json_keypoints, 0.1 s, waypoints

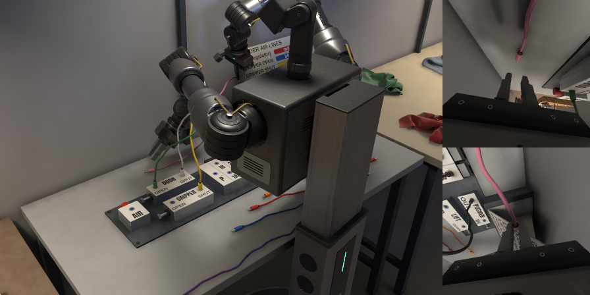R 499 -268 279, 16 -28 -95, 98 -7 18, 12. L 564 128 74, 24 62 -75, -93 36 -1, 21. Base. Camera -623 989 1002, 59 -61 -53, -72 -70 0
{"right": {"points": [480.5, -234.6, 392.3, 483.5, -266.8, 275.6, 515.0, -269.1, 281.5]}, "left": {"points": [535.3, 54.6, 164.4, 545.2, 135.7, 74.1, 583.5, 121.1, 74.5]}, "base": [0.0, 0.0, 0.000]}

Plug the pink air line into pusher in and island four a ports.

{"right": {"points": [481.3, -234.1, 392.4, 490.2, -266.6, 276.8, 509.8, -268.0, 280.5]}, "left": {"points": [539.0, 58.7, 123.4, 548.3, 139.4, 32.8, 586.7, 125.1, 33.2]}, "base": [0.1, 0.0, 0.000]}
